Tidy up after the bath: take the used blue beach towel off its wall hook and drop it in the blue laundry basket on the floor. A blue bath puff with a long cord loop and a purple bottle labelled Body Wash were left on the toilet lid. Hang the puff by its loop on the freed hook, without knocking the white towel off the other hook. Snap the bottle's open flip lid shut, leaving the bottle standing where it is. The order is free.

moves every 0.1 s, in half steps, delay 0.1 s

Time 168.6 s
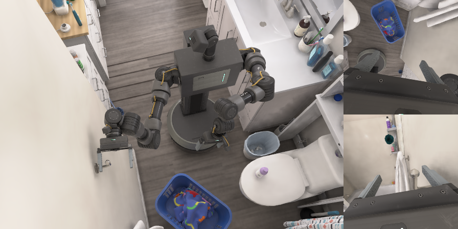C568 R434770302514503401401490486110e458831353 L533837342474594478407470481110e596784397

R499496502498500499500
R501486504496500499500
R501472509492500497500
R502458513488500498500
R509456516486500497500
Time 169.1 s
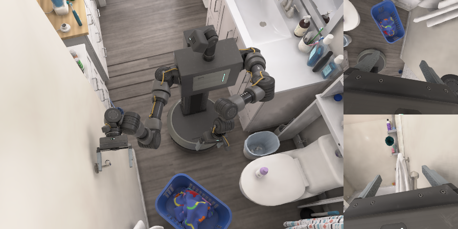C568 R434767302514500401401490486110e460829353 L533837342474594478407470481110e596784397

R519460519485500495500
R537470523485500495500
R556480529484500497500
R571490532484500497500
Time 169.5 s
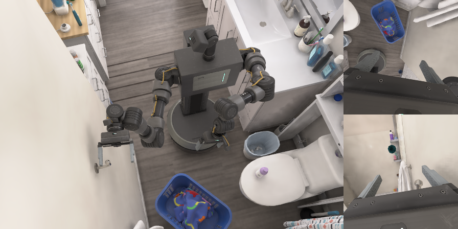C568 R438760306514489401401492487110e464826352 L533837342474594478407470481110e596784397

R579496535484500497500
R573518520491500503500
R555556493502500513500
R540588469509502522500
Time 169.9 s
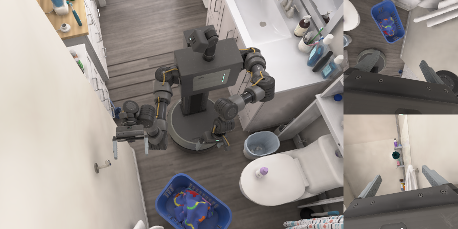C568 R452759312513480403401491489110e469834351 L533837342474594478407470481110e596784397

R532602460513502525500
R533606465514500528500
R535610472514500528500
R533612477514500528500e494588519
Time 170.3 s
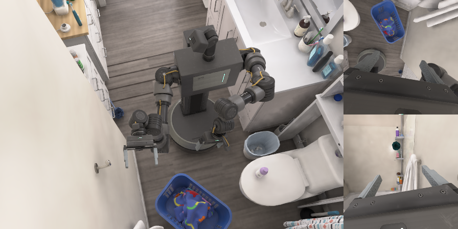C568 R460779305514490402404476489110e472851352 L533837342474594478407470481110e596784397

R529612482514500528500e492586523
R526614485516498528500
R527616490516496527500
R523614495515496526500
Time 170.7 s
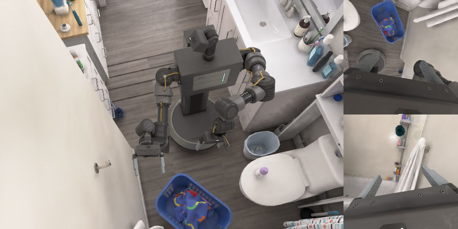C568 R466802301515503401410459485110e472869356 L533837342474594478407470481110e597784397

R521616501515496526500
R520616504516496528500
R516616508516496527500
R513616513516494527500
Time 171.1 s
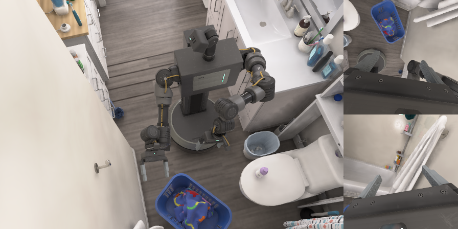C568 R470826301516516403420444477110e472886364 L533837342474594478407470481110e596784397

R513616519516492527500e484570554
R511616523516492527500e479566558
R508616526516492527500e479564563
R503614530518492527500e480560565
